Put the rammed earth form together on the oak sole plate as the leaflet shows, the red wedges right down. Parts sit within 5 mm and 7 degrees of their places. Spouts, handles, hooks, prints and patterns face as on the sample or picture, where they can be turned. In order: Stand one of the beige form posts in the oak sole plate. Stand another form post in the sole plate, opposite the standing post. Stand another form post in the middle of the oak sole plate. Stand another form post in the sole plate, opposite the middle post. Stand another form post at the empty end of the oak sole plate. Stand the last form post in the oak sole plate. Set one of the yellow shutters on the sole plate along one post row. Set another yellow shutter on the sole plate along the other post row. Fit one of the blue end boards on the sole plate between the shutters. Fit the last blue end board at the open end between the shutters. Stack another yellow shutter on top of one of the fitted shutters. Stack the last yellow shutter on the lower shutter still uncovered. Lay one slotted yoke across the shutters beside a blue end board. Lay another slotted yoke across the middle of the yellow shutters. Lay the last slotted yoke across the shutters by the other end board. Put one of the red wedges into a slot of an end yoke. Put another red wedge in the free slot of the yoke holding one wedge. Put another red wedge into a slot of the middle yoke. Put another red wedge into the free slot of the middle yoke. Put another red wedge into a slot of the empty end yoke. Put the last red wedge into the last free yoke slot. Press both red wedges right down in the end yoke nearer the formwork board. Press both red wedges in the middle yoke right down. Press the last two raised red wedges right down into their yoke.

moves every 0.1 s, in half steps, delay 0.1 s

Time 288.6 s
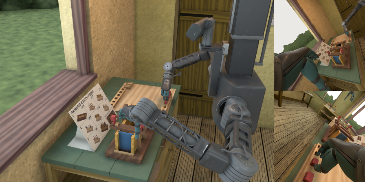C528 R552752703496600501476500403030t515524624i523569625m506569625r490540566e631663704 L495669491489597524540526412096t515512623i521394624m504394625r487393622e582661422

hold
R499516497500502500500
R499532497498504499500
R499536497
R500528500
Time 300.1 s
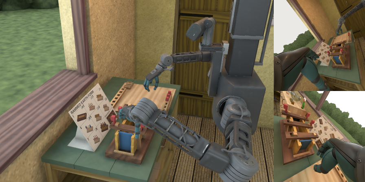C528 R528723682497600499405497470033t515523624i524571625m506571625r490540566e641671702 L495669491489597524540526412096t515512623i521394624m504394625r487393622e582661422

R562536573500536500500
R560538572502536501500e569514466
R561542571502538501500
R561546568499538502500
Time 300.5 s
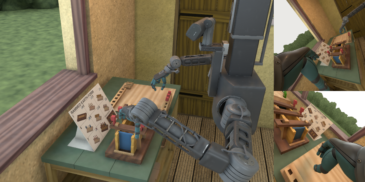C528 R541731697496600500400496498033t515523624i524571625m506571625r490540566e656674695 L495669491489597524540526412096t515512623i521394624m504394625r487393622e582661422

R558554569499536502500
R555560566502534501500e536510473
R546566554502526501500e525514480
R536566540500516500500e511510490
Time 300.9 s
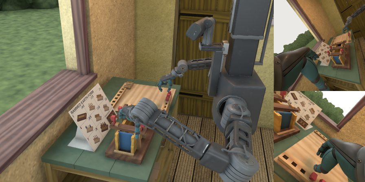C528 R551742710496600501402496520033t515523624i524571625m506571625r490540566e664675689 L495669491489597524540526412096t515512623i521394624m504394625r487393622e582661422

R523554527500508500500
R511536516
R504520505
hold
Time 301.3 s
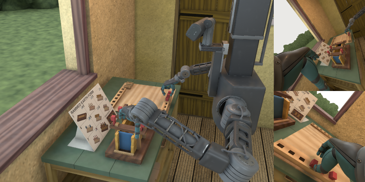C528 R555752715495600501403495525033t515523624i524571625m506571625r490540566e664676689 L495669491489597524540526412096t515512623i521394624m504394625r487393622e582661422

hold
hold
hold
R498516499499504502500
R497530498499506502500
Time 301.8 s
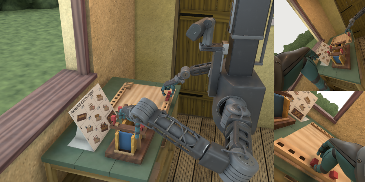C528 R555753715495600501403495525033t515523624i524571625m506571625r490540566e664676689 L495669491489597524540526412096t515512623i521394624m504394625r487393622e582661422

R497534498
R498526499
R500516500e498512499
Re502510497
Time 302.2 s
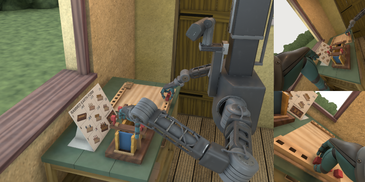C528 R555759714495600501404495527033t515523624i524571625m506571625r490540566e663678690 L495669491489597524540526412096t515512623i521394624m504394625r487393622e582661422

hold
R502500501
Rt500504500i500496500m500495500
hold
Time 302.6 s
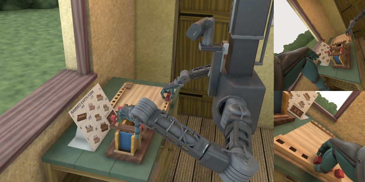C528 R555759714495600501404495527031t515524624i524570625m506570625r490540566e663678690 L495669491489597524540526412096t515512623i521394624m504394625r487393622e582661422

Rt500504500i500495500m500495500
Rt500504500i500495500m500495500
Ri500495500m500495500
Rt500503500i500495500m500498500
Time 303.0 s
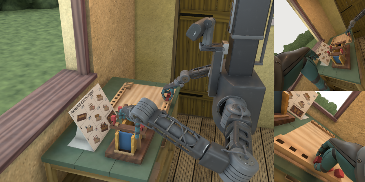C528 R555759714495600501404495527021t515528624i524564625m507564626r490540566e663678690 L495669491489597524540526412096t515512623i521394624m504394625r487393622e582661422

Rt500499500i500499500
Rt500506498i499498499m500496498r500500499
Rt501513496i499495498m499493497r500500497
Rt501517495i499492497m499491496
Rr500500497
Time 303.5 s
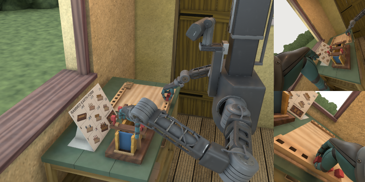C528 R555759714495600501404495527017t515530624i524563625m506563625r490540563e663678690 L495669491489597524540526412096t515512623i521394624m504394625r487393622e582661422

Rr500500497
hold
Rr500500497
R501496498
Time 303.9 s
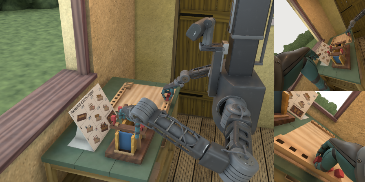C528 R555759714495600501404495527017t515530624i524562625m506563625r490540560e663678690 L495669491489597524540526412096t515512623i521394624m504394625r487393622e582661422

R503478499r500501497
R503458499
R503446499
R500438496500498500500r500501499e516490489
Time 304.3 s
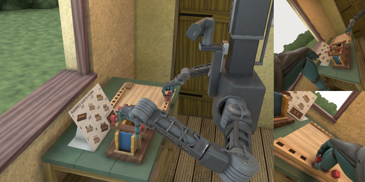C528 R555752714495600501404495528017t515530624i524562625m506563625r490541557e665676689 L495669491489597524540526412096t515512623i521394624m504394625r487393622e582661422

R494424480500486500500e513488491
R486416462500472500500e510486495
R482422450500456500500r500501499e502488501
R478434443499442502500e489496510
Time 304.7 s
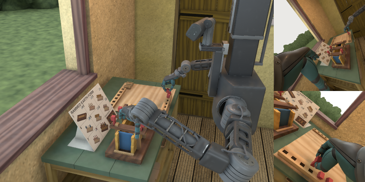C528 R553734706495600500400495503017t515530624i524562625m506563625r490542556e667674688 L495669491489597524540526412096t515512623i521394624m504394625r487393622e582661422

R475446439499436502500e477506516
R475456436500434500500e469510523
R474462433500434500500e461508527
R473468430500434500500
